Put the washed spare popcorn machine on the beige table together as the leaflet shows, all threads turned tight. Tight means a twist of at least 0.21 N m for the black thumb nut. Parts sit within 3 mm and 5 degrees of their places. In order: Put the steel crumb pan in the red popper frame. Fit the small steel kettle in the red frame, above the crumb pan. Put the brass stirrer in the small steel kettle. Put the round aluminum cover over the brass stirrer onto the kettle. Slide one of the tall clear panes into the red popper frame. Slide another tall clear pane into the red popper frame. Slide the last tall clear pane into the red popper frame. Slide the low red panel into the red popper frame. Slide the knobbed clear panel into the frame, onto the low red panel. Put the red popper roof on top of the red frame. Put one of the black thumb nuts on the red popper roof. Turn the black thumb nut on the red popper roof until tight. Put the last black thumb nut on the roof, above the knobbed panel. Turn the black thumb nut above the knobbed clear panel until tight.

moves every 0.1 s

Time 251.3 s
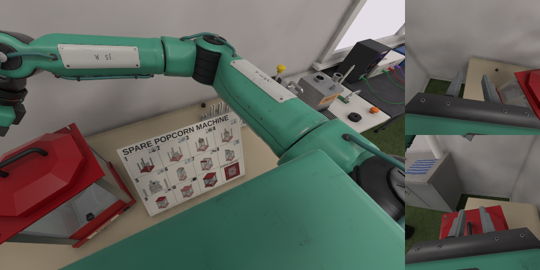C554 R386565288438555444433500574030e507553347 L320557239467558575591499541039e384569130 E476554

B500557500
B500558501
B501557501
B501553500
B501548500
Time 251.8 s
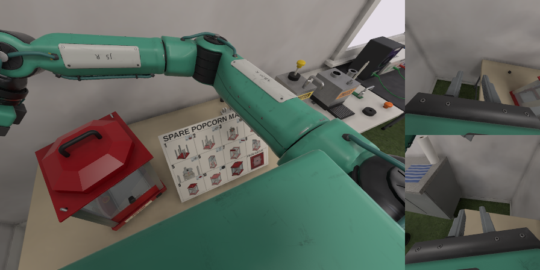C554 R387565288438555444433500574030e508553348 L321557239467558575591499541039e385569130 E476554

B500539500
B500528501
B500517500
hold
hold
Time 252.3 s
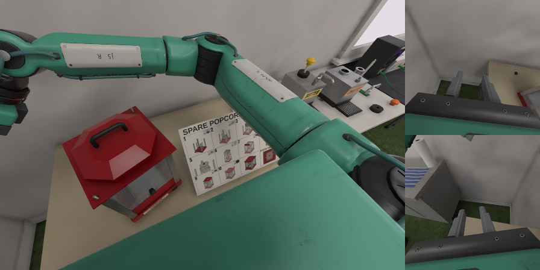C554 R388565289438555444433500574030e509553348 L321557239467558575591499541039e385569131 E476554

hold
hold
hold
R513500507500503500500 L507510511500503500500
R529500518500506500500 L517519525499507500500
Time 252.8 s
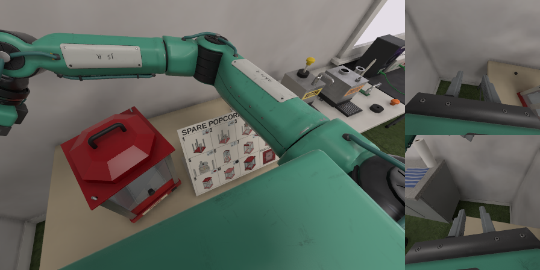C554 R389565290437555445434500575030e510552349 L322559241468558575592499540039e385569131 E476554

R540500527500508500500 L523525535498509500500
R543500529500510500500 L525529538497510499510e486496510
R544501529500510500500 L524532538498510499500e483496514
R543501528500510499500 L523532538498511500500e482495514
R544501528501510499500 L524533538498511500500
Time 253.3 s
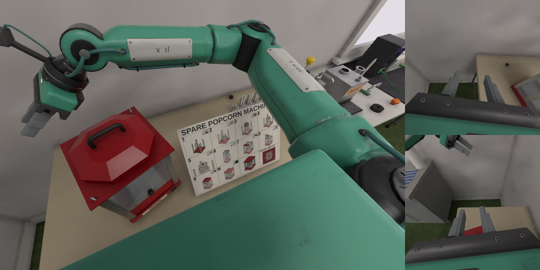C554 R408565303429555455447500585030e536549358 L332573259481561577597499524049e377566135 E476554

R544501529501510499500 L525531538498510500500
R545502530500509500500 L525532538498510499500
R544501529500509500500 L524531538498511499500
R544501529500510499500 L524532539498511500500
R544501529500510499500e552497495 L524531538498510500500
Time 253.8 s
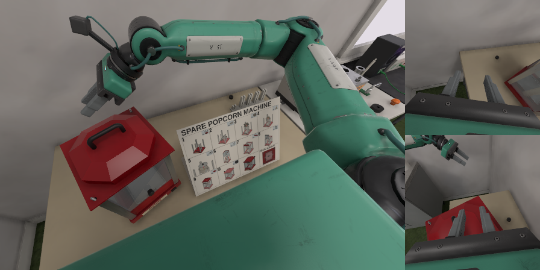C554 R431566319423556470463500593030e565548360 L344591280498564577600499504049e364560148 E476554

R545502529500510500500e554500492 L524532538498510501500
R545504529500510500500e552503489 L524531537498510501500
R545506529500510499500e549503486 L524532538497511500500
R544507529500510499500e548506484 L523531538498511500500
R543506529500510499500e547507482 L523531537498510501500
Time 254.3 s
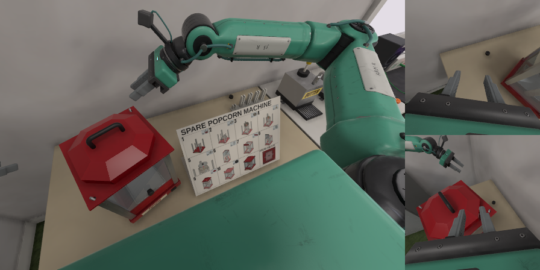C554 R457569337419556487484500599030e594549353 L358611303514567573598499482049e350555172 E476554

R544506529500509500500e544506479 L524531537498510501500
R545507528500509500500e544506476 L525531537498510501500
R545507529500510499500e541505475 L524531538498510501500
R545506529500510499500e539504473 L523531537498510501500
R545506529500510500500 L523531537498511501500e497508560
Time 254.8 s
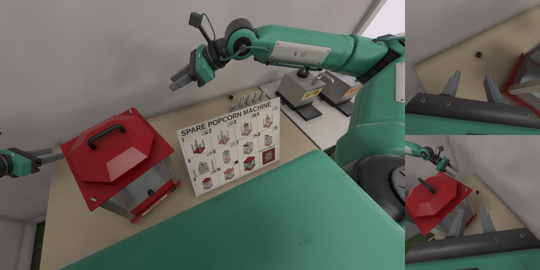C554 R481573353418557502502500600030e618552340 L370629323526570566593499464049e343555202 E476554

R544506528500510500500 L524532536498511501500e500511557
R542505528500510499500 L523530537499510501500
R538506525500509499500 L522532536498510501500
R531503520500507500500 L522530536498510501500
R518502511500504500500 L520527531499508501500
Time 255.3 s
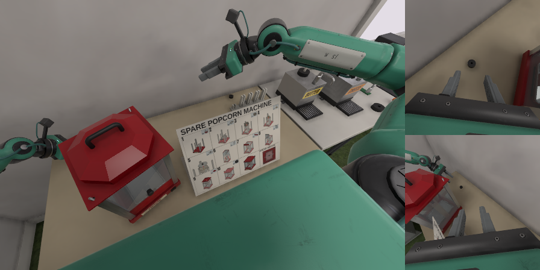C554 R501575366419557514518500598030e632553325 L380644341537573558585498448049e345563230 E476554

R506500503e503497498 L516522525499507501500
L509512514
L503503504
hold
R500499498
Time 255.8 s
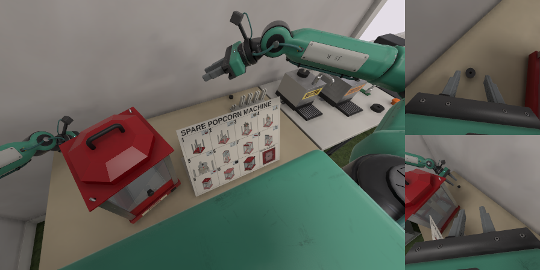C554 R504576368420558516520501598030e633553324 L386653351541574553581498441049e349569240 E476554

hold
hold
L499500499
R499499499 L498500499
hold
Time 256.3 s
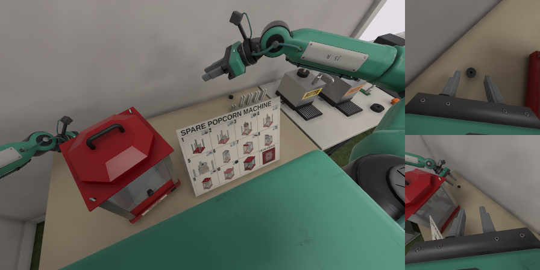C554 R503577368420558516520501598030e633553324 L385653351540574553581498441049e349569240 E476554

hold
hold
L505506505
L509514510500501500500
L509518511
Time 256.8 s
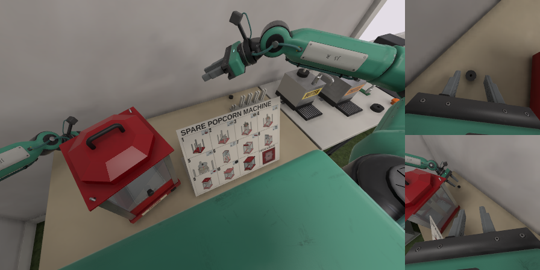C554 R503577368420558516520501598030e633553325 L388657354541574553580498440049e350572243 E476554

L507517509
L505516505501500501500
L502514502
L501510500
L500505500
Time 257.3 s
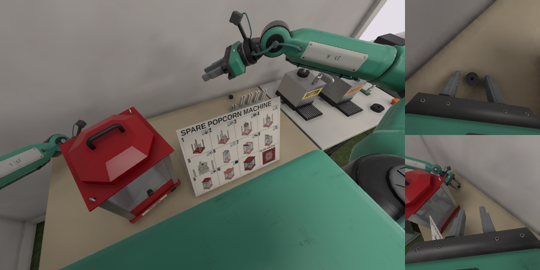C554 R503577368420558516520501598030e633553324 L389665356540574553580499440049e353578247 E476554

hold
L500500499
L500499499500500500460
L500499499500500500460
L501499499500500500465
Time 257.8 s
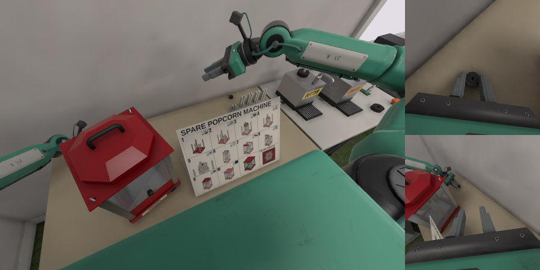C554 R503577368420558516520501598030e633553324 L389665356540574553580499440026e353578247 E476554

hold
hold
L500499499
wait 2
L504482498500502500500
L509465497500504500500
L514453495500506500500
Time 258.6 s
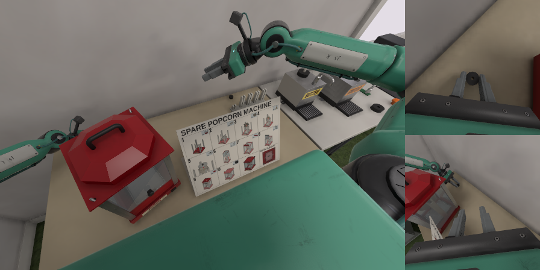C554 R503577368420558516520501598030e633553324 L392656355542574552578499437026e352574246 E476554

L520449493500508500500
L521447492500510500500e495473498
L522447493500510499500
L522447493500510499500
L522448492500510500500
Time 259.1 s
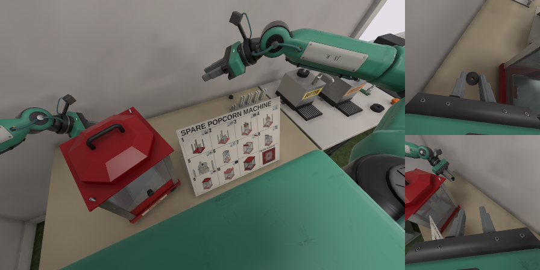C554 R503577368420558516520501598030e633553324 L403628352551574544566499425026e349560243 E476554

L522447492500510500500
L522448492500510500500
L522447492500510500500e502479505
L522448492500510499500e503477506
L522448493500510499500e504479507
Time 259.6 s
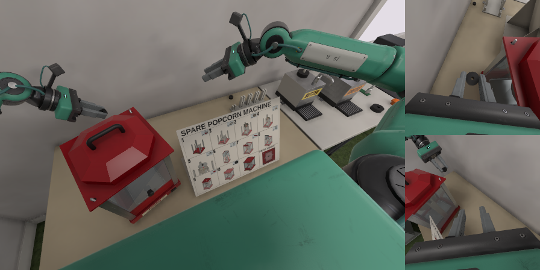C554 R503577368420558516520501598030e633553324 L414603348557574535553500415026e349548243 E476554

L524451492499510500500
L531460489500513500500
L536474487500516500500
L534488487500516500500
L527497490500513499500
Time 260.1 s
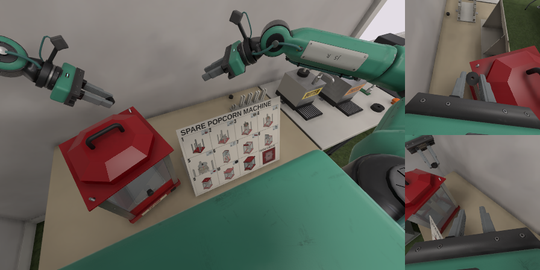C554 R503576368420557516520501598030e633553325 L430585343564575519530499405026e352542250 E476554

L517502493500508499500
L508501496
L502499498500501500500
L500499498
hold
hold
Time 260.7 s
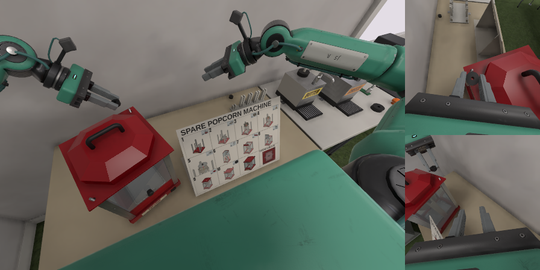C554 R503576368420557516520501598030e633553324 L435585341565574514522499403026e353543252 E476554

hold
L501500500
L504501500
L505502500
L505502500
L505501500
